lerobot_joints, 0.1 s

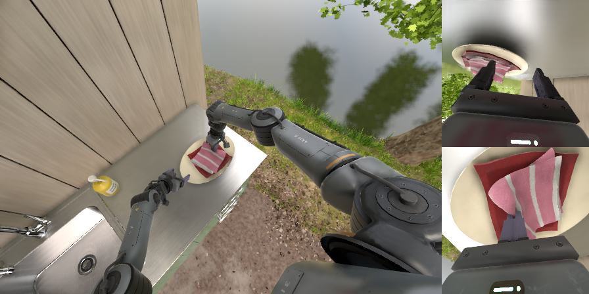R joints 61 29 -93 30 -59 11 93, 558 -380 61, 1 16 -99, 2 99 16, 4. L joints 53 -10 -97 23 -21 14 52, 579 -149 71, 26 -66 -70, 93 36 0, 81. Torso joints 709. Base. Camera 205 -49 916, 34 -37 -87, -74 -67 0
{"right_j1.pos": 60.8, "right_j2.pos": 28.9, "right_j3.pos": -92.9, "right_j4.pos": 29.8, "right_j5.pos": -58.7, "right_j6.pos": 10.8, "right_j7.pos": 93.4, "right_grip.pos": 4, "left_j1.pos": 52.8, "left_j2.pos": -10.2, "left_j3.pos": -96.6, "left_j4.pos": 23.3, "left_j5.pos": -20.6, "left_j6.pos": 14.1, "left_j7.pos": 52.3, "left_grip.pos": 86, "t1.pos": 709.4, "forward.pos": 0.0, "left.pos": 0.0, "turn_left.pos": 0.0}

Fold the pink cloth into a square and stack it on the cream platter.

{"right_j1.pos": 61.9, "right_j2.pos": 35.0, "right_j3.pos": -88.0, "right_j4.pos": 44.8, "right_j5.pos": -62.3, "right_j6.pos": 1.6, "right_j7.pos": 99.3, "right_grip.pos": 6, "left_j1.pos": 52.8, "left_j2.pos": -10.2, "left_j3.pos": -96.6, "left_j4.pos": 23.3, "left_j5.pos": -20.6, "left_j6.pos": 14.1, "left_j7.pos": 52.3, "left_grip.pos": 86, "t1.pos": 709.4, "forward.pos": 0.0, "left.pos": 0.1, "turn_left.pos": 0.0}
